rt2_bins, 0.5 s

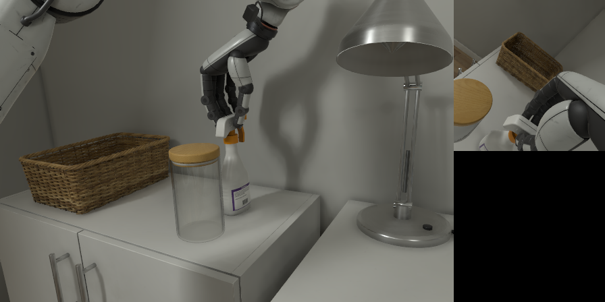R 422 -462 217, 1 -1 -100, 71 71 0, 22, tips 22 42 176, 30 86 178, 5 85 178, -18 83 173, -40 82 155. Camera -358 -293 342, 95 -20 -24, -22 -97 -6

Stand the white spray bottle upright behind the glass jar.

0 125 132 168 128 128 128 140 127 110 128 128 144 128 128 146 128 128 145 128 129 145 128
